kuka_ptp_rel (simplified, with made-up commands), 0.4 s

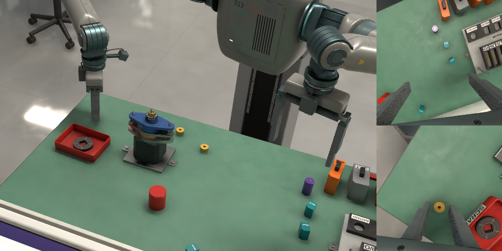R joints 106 50 -115 114 -86 75 -70, 548 -281 31, 0 0 -100, 75 66 0, 42. L joints 119 54 -98 96 108 -103 42, 582 371 265, 0 0 -100, 0 100 0, 128. Torso joints 614. Camera 1545 633 1051, -68 -40 -62, -56 83 8

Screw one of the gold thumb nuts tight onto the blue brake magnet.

R: PTP_REL {A1 -0.47, A2 -0.10, A3 -0.75, A4 -0.04, A5 -0.71, A6 -0.94, A7 0.13}
